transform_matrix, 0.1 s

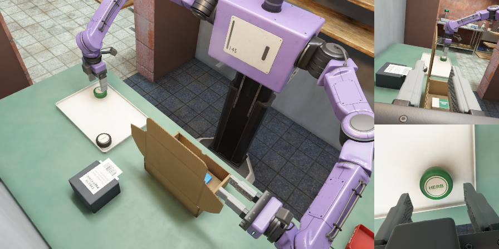R 453 -484 74, 0 0 -100, -8 -100 0, 75. L 611 231 293, -7 -100 0, -100 7 0, 35. Base. Camera 943 289 886, -54 -33 -77, -62 78 10
right matrix: 0.997 -0.076 -0.001 0.453 -0.076 -0.997 -0.001 -0.484 -0.001 0.001 -1.000 0.074; gripper: 0.075
left matrix: -0.002 -0.998 -0.068 0.611 0.000 0.068 -0.998 0.231 1.000 -0.002 0.000 0.293; gripper: 0.035
base: 0.000 0.000 0.000

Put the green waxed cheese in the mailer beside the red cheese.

right matrix: 0.997 -0.075 -0.002 0.453 -0.075 -0.997 -0.002 -0.485 -0.001 0.002 -1.000 0.030
